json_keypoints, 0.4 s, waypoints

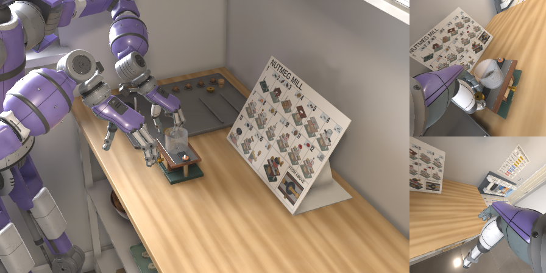R 457 -154 315, 0 0 -100, 100 0 0, 96, tips 15 -12 123, 21 106 124, 4 106 125, -13 107 122. L 346 284 91, 0 1 -100, -99 -17 0, 21, tips 17 -29 124, 23 -64 124, 6 -66 125, -10 -40 59. Base. Camera 1050 -1219 1120, -31 79 -54, 93 36 0
{"right": {"points": [456.8, -154.1, 435.3, 398.9, -154.4, 315.3, 514.9, -154.3, 315.3], "thumb": [14.9, -12.0, 123.1], "index": [21.1, 105.7, 124.2], "middle": [4.0, 106.3, 125.3], "ring": [-12.5, 106.7, 121.6]}, "left": {"points": [346.2, 282.8, 211.4, 326.3, 280.2, 91.3, 366.5, 287.0, 91.4], "thumb": [17.1, -29.1, 123.9], "index": [23.1, -63.7, 124.5], "middle": [5.7, -65.9, 124.7], "ring": [-9.9, -40.4, 59.0]}, "base": [0.0, 0.0, 0.000]}

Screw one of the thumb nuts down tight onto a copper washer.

{"right": {"points": [457.0, -154.2, 435.3, 399.3, -154.5, 315.1, 515.3, -154.4, 315.4]}, "left": {"points": [347.6, 284.5, 211.0, 335.2, 267.6, 91.0, 359.8, 301.8, 91.0], "thumb": [15.7, -29.9, 124.1], "index": [23.5, -66.3, 124.8], "middle": [6.7, -66.2, 125.0], "ring": [-9.9, -40.3, 66.3]}, "base": [0.0, -0.1, 0.000]}
